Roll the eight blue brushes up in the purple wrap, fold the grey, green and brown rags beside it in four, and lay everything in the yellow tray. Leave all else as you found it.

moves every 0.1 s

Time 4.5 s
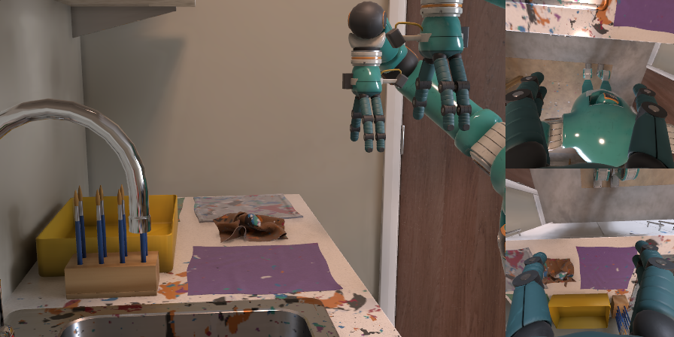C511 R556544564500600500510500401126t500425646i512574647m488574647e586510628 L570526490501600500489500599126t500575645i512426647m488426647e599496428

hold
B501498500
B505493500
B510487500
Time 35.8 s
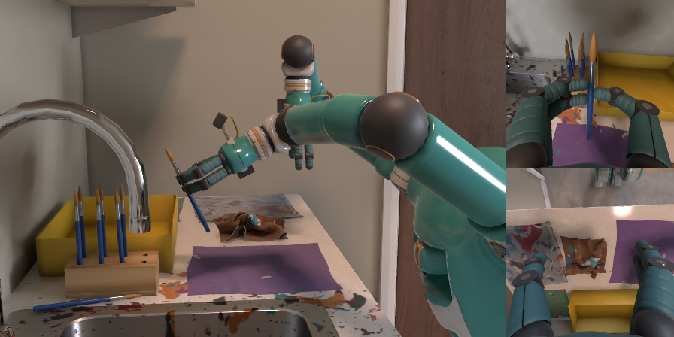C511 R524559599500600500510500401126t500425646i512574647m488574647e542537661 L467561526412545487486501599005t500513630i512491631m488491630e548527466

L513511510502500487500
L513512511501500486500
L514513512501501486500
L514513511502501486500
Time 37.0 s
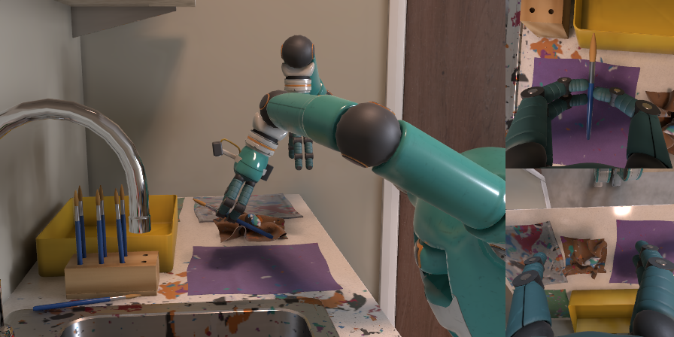C511 R524559599500600500510500401126t500425646i512574647m488574647e542537661 L486581542457590494489501599005t500513630i512491631m488491630e541531477

L511516510501501487500
L511516510501501487500
L510516510502500488500
L510515510502500488500
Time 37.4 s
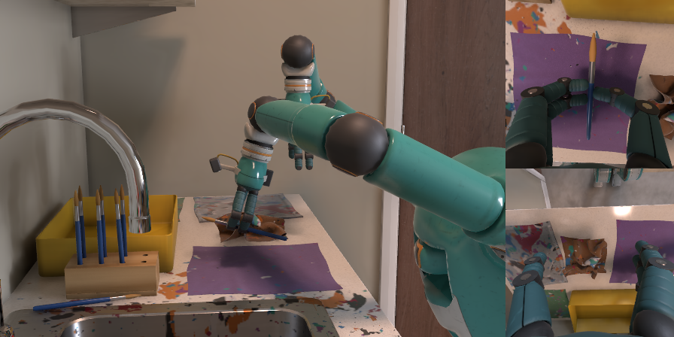C511 R524559599500600500510500401126t500425646i512574647m488574647e542537661 L491588546474597497491501600005t500513630i512491631m488491631e538536481

L510514509501500489500e495506510
L509513508501501490500
L508512508501501491500m500502500
L507512507501500491500
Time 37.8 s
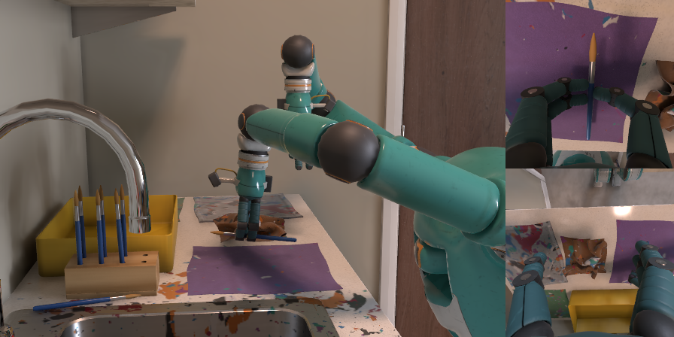C511 R524559599500600500510500401126t500425646i512574647m488574647e542537661 L495594550490599499492500600005t500513630i512491631m488491631e536539485

L507510506501500492500
L506508506501500493500
L505507505501500494500
L503505503
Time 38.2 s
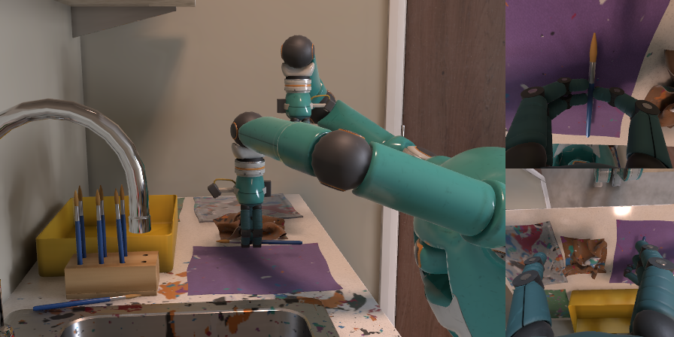C511 R524559599500600500510500401126t500425646i512574647m488574647e542537661 L498598553501600500492500600005t500513630i512491631m488490631e534543488

hold
hold
hold
hold
L500502499500500499500
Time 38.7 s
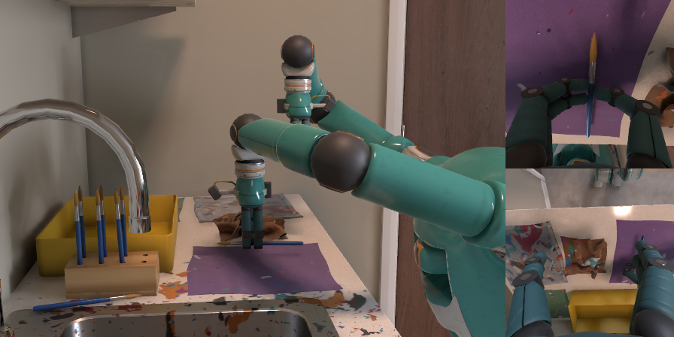C511 R524559599500600500510500401126t500425646i512574647m488574647e542537661 L499598553502600500492500600005t500513630i512491631m488491631e534543488

L500504499
L500505500500500499500
L500505500500500499500
L500505500500500499500
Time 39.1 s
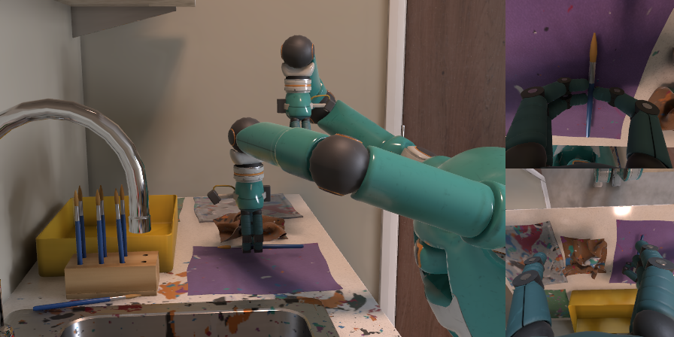C511 R524559599500600500510500401126t500425646i512574647m488574647e542537661 L499600553503600501492500600005t500513630i512491631m488491631e533544488

L499505500
L499504500
L500503500
L501502500
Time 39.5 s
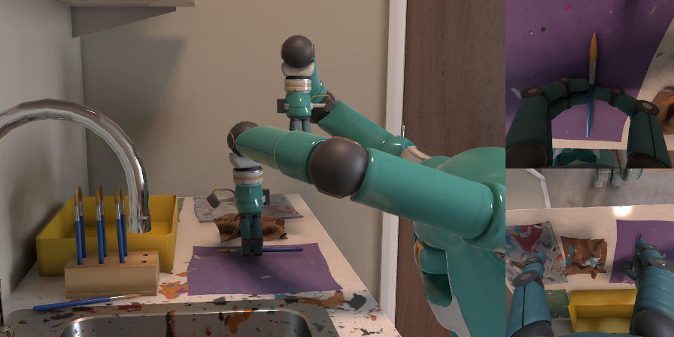C511 R524559599500600500510500401126t500425646i512574647m488574647e542537661 L498602553504600501492500600005t500513630i512491631m488491631e533545488

L500502500
L500503500
L500503500
L500502500
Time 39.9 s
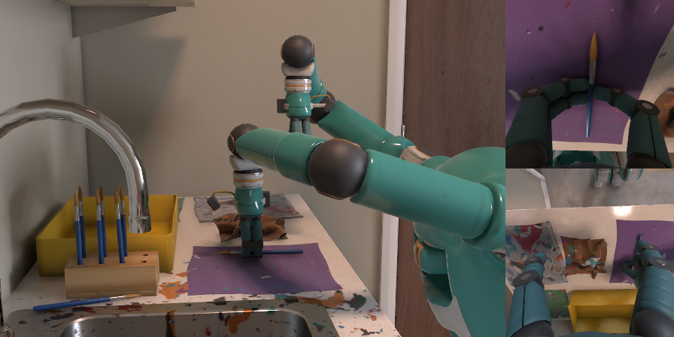C511 R524559599500600500510500401126t500425646i512574647m488574647e542537661 L498603553504600500492500600005t500513630i512491631m488491631e533546488

L500502500
L500502500t500497498m500503498
L500502500
L500502500
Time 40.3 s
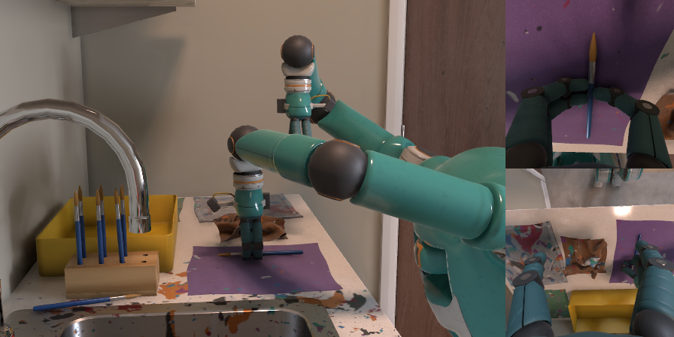C511 R524559599500600500510500401126t500425646i512574647m488574647e542537661 L498604553504600501492500600005t500512630i512491631m488491631e533546488

L500502500
L500502500
L500500500
hold
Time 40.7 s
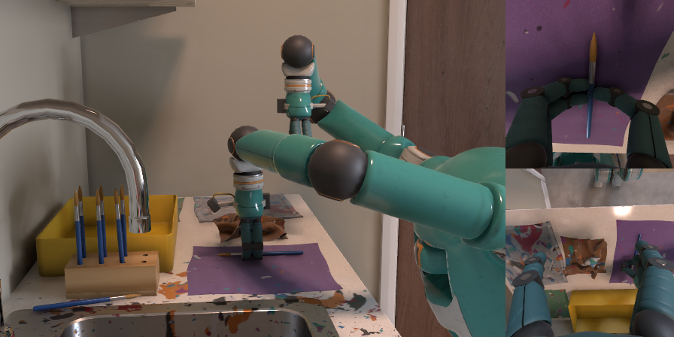C511 R524559599500600500510500401126t500425646i512574647m488574647e542537661 L498604553504600500492500600005t500513629i512491631m488491631e532546487

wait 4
Li500503499
Lt500500499i500500499m500500499
Lt500504500i500495500m500495500
Lt500506500i500492500m500492500
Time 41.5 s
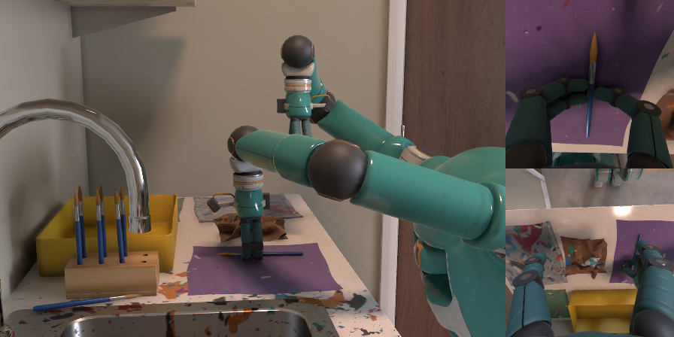C511 R524559599500600500510500401126t500425646i512574647m488574647e542537661 L498604553504600501492500600009t500515629i512489630m488488631e532546487

L500500500500501499500i500492500m500493500
L500499500
L500495500
L500491500i500499500
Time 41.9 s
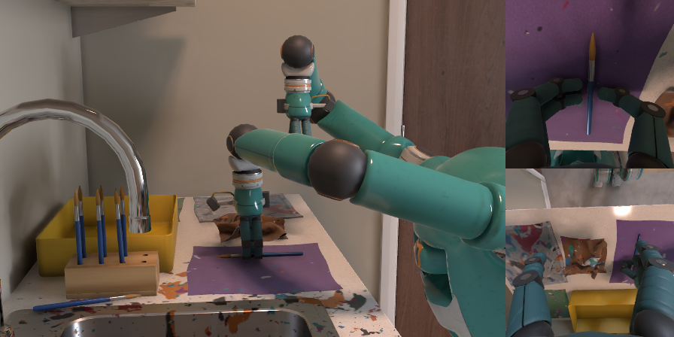C511 R524559599500600500510500401126t500425646i512574647m488574647e542537661 L499603553504600501493500600019t500519629i512482630m488483631e532546488

L500488500
L500487500
L500487500
L500490500
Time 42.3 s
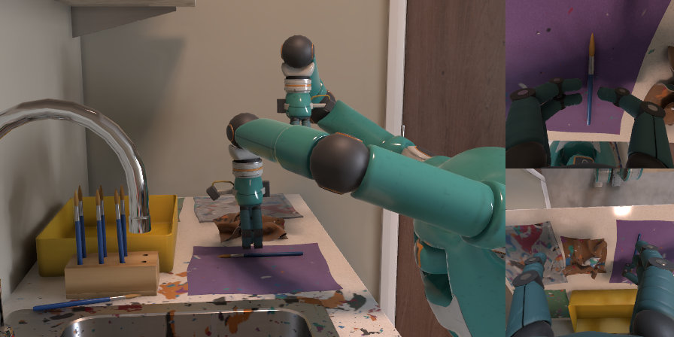C511 R524559599500600500510500401126t500425646i512574647m488574647e542537661 L499597553504600501493500600020t500519630i512482630m488483631e533544488

L500494500
hold
hold
hold
L498498498499499503500
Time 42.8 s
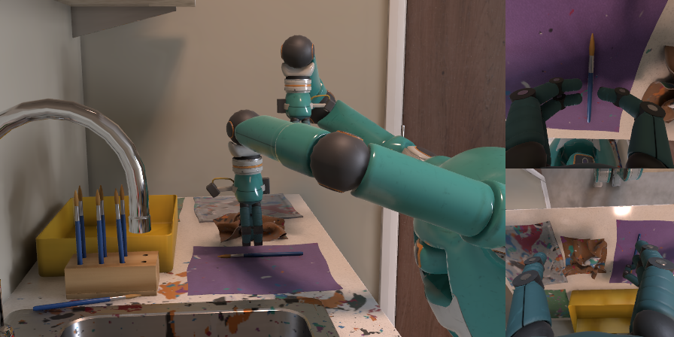C511 R524559599500600500510500401126t500425646i512574647m488574647e542537661 L499596553504600500492500600020t500519630i512482630m488483631e533543489

L496496496498499507500
L494494495498499509500
L494493495498498510500
L493492494497498511500
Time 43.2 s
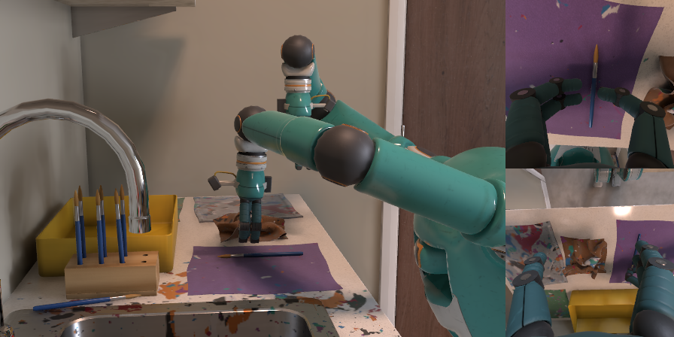C511 R524559599500600500510500401126t500425646i512574647m488574647e542537661 L496594551492600497490502599020t500519630i512482630m488483631e535540487

L491490493497498513500
L491490492497498514500
L491489492497498514500
L490490491496498515500
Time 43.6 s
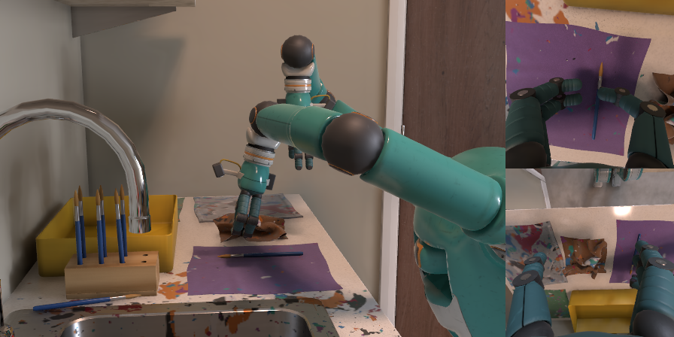C511 R524559599500600500510500401126t500425646i512574647m488574647e542537661 L492590547472596492486504599020t500519630i512482630m488483631e538535484

L489489491496498516500
L489489491497497516500
L489490491497497516500
L489490491496498516500e507489499
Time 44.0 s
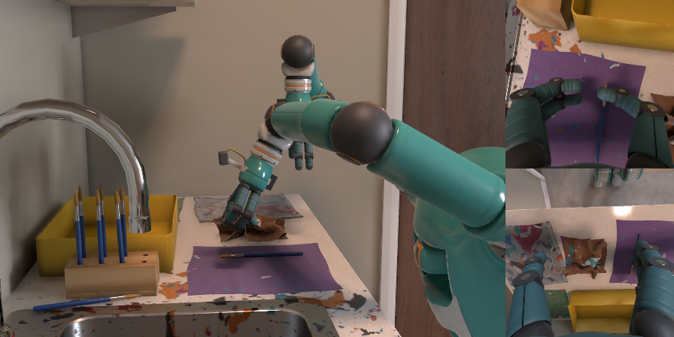C511 R524559599500600500510500401126t500425646i512574647m488574647e542537661 L486585543450586486481506598020t500519630i512482630m488483631e540531482

L488490491496498516500
L489491491496497516500
L489492491496497515500
L488493491497498514500
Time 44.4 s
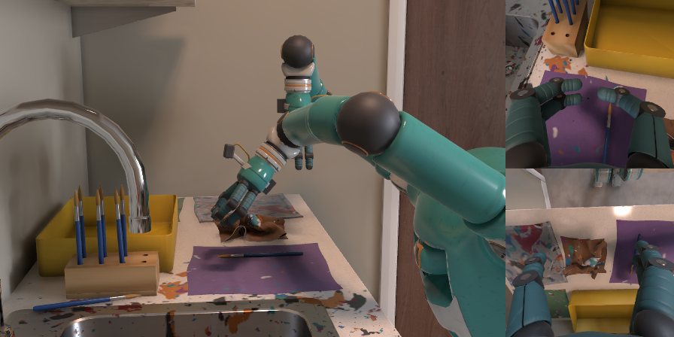C511 R524559599500600500510500401126t500425646i512574647m488574647e542537661 L481580539432570478476507597020t500519630i512482630m488483631e543527482

L488494491497498514500
L487495491497498513500
L486497491497498512500
L485498490497498512500
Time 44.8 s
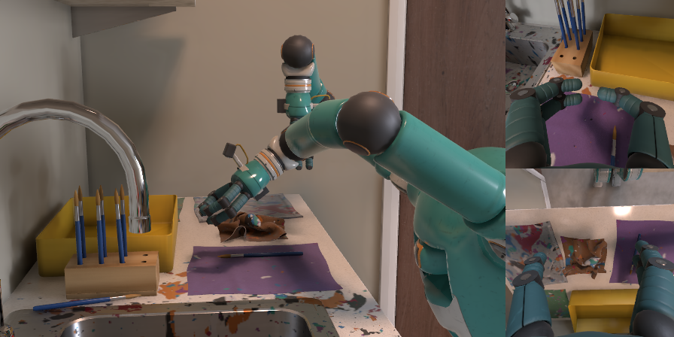C511 R524559599500600500510500401126t500425646i512574647m488574647e542537661 L475578535421555473472506596020t500519630i512482630m488483631e543528481

L484499489497498512500
L483499489497498512500
L482498489497498512500
L482498489497499512500
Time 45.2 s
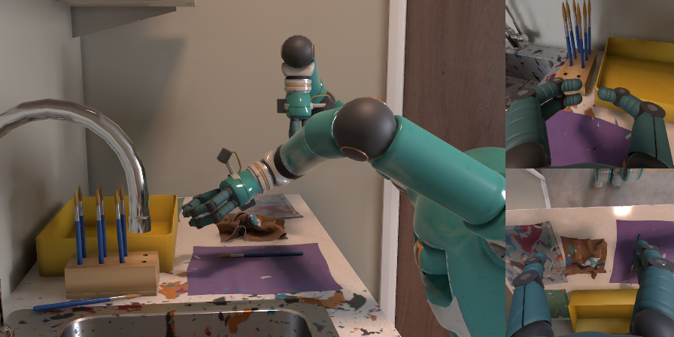C511 R524559599500600500510500401126t500425646i512574647m488574647e542537661 L467577530413538469468505595020t500519630i512482630m488483631e541530482

L482499489497499512500e497504502
L482499489498498512500
L483498490498498511500
L484499490497499510500
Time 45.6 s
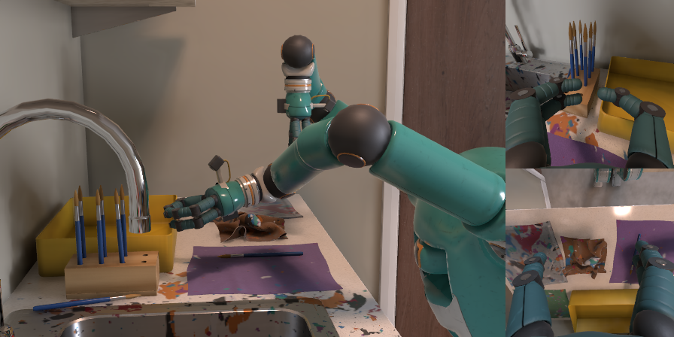C511 R524559599500600500510500401126t500425646i512574647m488574647e542537661 L459576525409521465465503594020t500519630i512482630m488483631e539533483

L485499490497499510500
L486499492498498509500
L487499493499498508500
L489499494499499507500
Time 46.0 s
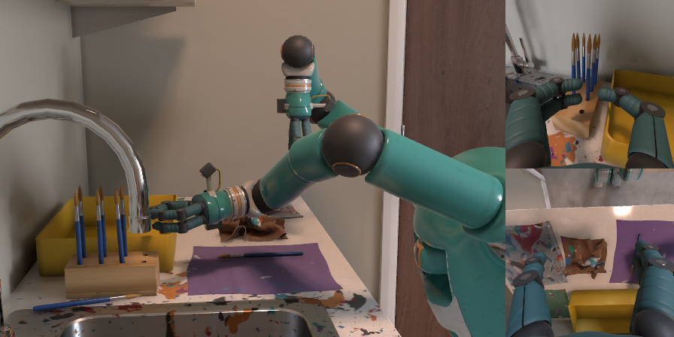C511 R524559599500600500510500401126t500425646i512574647m488574647e542537661 L453575521408507463463501593020t500519630i512482630m488483631e537536484

L492499494498500505500
L496500497499500503500
hold
hold
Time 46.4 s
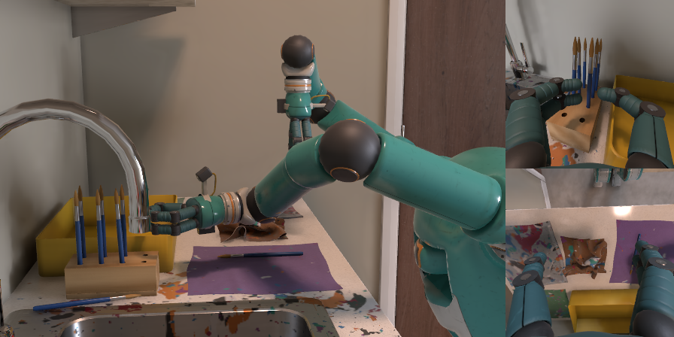C511 R524559599500600500510500401126t500425646i512574647m488574647e542537661 L450575519407502462462500593020t500519630i512482630m488483631e536538484

hold
L496500498
L492500497
L489500495
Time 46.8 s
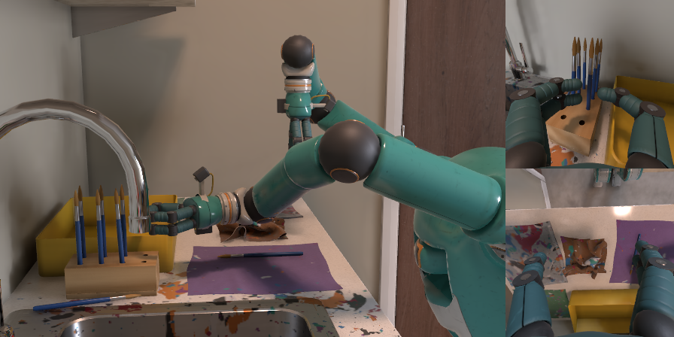C511 R524559599500600500510500401126t500425646i512574647m488574647e542537661 L449574519407502462462500593020t500519630i512482630m488483631e536538484

L487500495
L487500494
L487501495
L489501496
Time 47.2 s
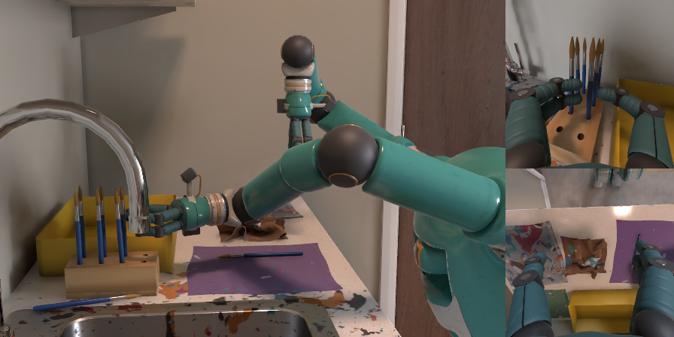C511 R524559599500600500510500401126t500425646i512574647m488574647e542537661 L443575516408502462462500593020t500519630i512482630m488483631e535540484

L491500497
hold
L499500500
hold
L500500500
Lt500495500i500504500m500504500
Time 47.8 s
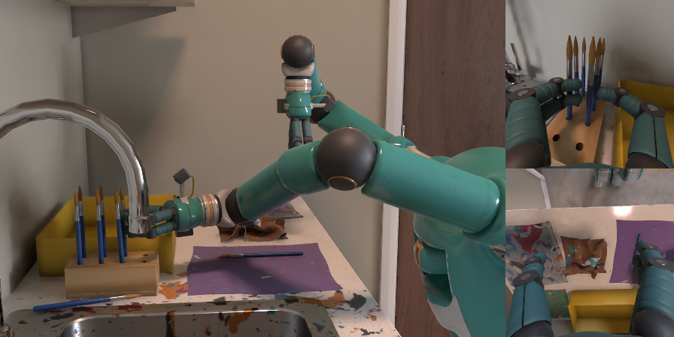C511 R524559599500600500510500401126t500425646i512574647m488574647e542537661 L441575516407502462462500593020t500519630i512482630m488483631e535541484

Li500505500m500505500
Lt500495500m500505500
Lt500496500i500505500m500505500
Li500505500m500505500
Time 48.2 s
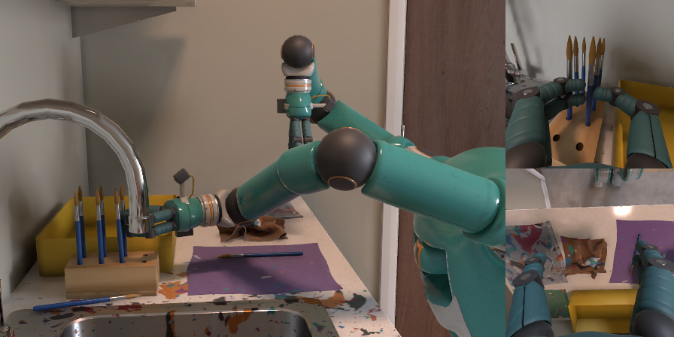C511 R524559599500600500510500401126t500425646i512574647m488574647e542537661 L441575515407502462462500593009t500513630i512487630m488488631e535541484

Lt500497500i500505500m500505500
Lt500501500i500505500m500500499
Lt500500499i500500499m500501499
Lt500497497i500501498m500503498
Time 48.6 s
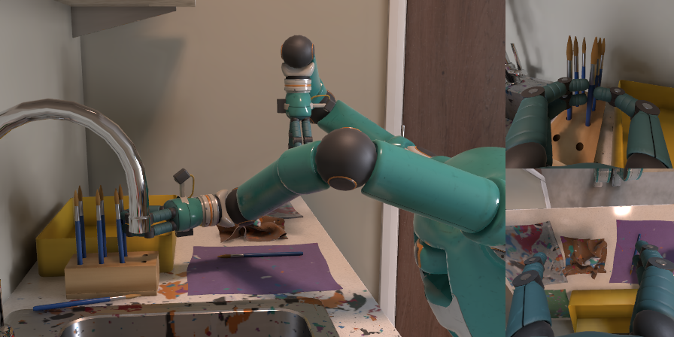C511 R524559599500600500510500401126t500425646i512574647m488574647e542537661 L441575515407502462462500593006t500514630i512491631m488490631e535541484

Lt500497498i500500499m500503499
hold
Li500501500
hold
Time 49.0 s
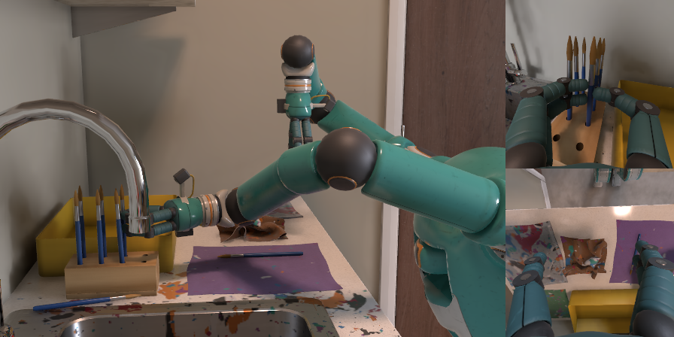C511 R524559599500600500510500401126t500425646i512574647m488574647e542537661 L441575515407502462462500593005t500513629i512490630m488490631e535541484

hold
L500496500
L500491500
L500486500
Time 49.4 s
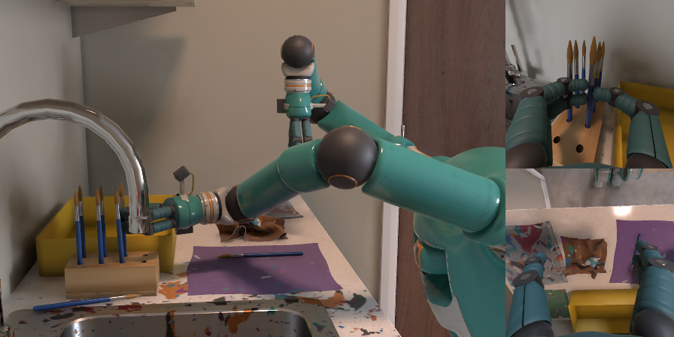C511 R524559599500600500510500401126t500425646i512574647m488574647e542537661 L441573515407502462462500593005t500513629i512490630m488490631e535540483

L500484500e504490501
L500483500e505489501
L500481500
L500482500
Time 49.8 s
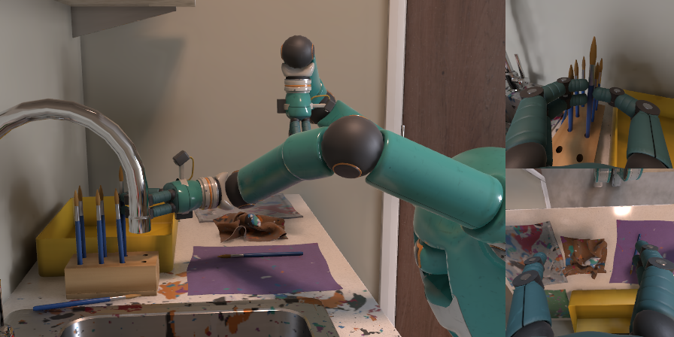C511 R524559599500600500510500401126t500425646i512574647m488574647e542537661 L441565515407502462462500593005t500513629i512490630m488490631e537536483

L500482500
L500485500
L501488500i500502499
L504492502501500498500
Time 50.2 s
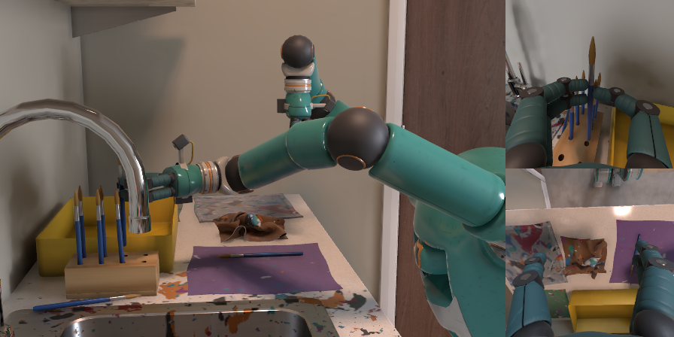C511 R524559599500600500510500401126t500425646i512574647m488574647e542537661 L441559516407502462462500593005t500513629i512490630m488491631e539533483

L508496504501501495500
L513497506502502493500
L516497508503502491500
L517497508503502490500
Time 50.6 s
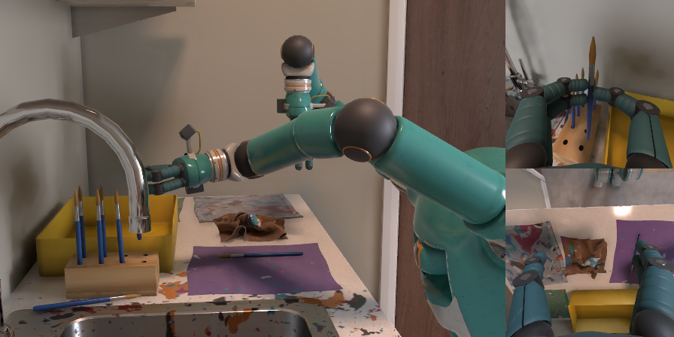C511 R524559599500600500510500401126t500425646i512574647m488574647e542537661 L446557518407513465464501593005t500513629i512491630m488491631e542529480

L517498508503503490500
L517498509504503490500
L516499509504502489500
L516502509503503489500e502499493
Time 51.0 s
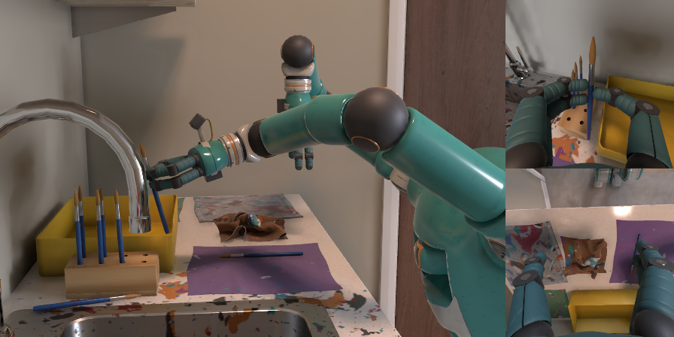C511 R524559599500600500510500401126t500425646i512574647m488574647e542537661 L453557522409529469468501595005t500513629i512491630m488491631e545525478

L516504509503503488500e501502492
L515507508504503487500e502500495
L516508510505503487500
L517508511505503487500
